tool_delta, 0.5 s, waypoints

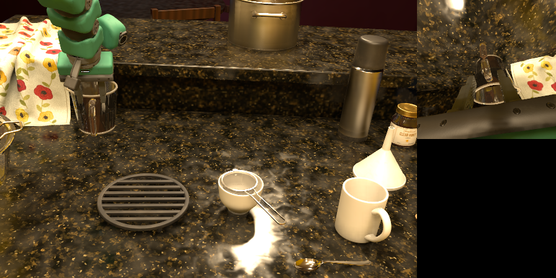R -253 420 941, -6 91 41, -99 0 -14, 40. Camera 1461, 2 48 87, 100 -4 0

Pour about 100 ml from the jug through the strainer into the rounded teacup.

R502502549500499499500
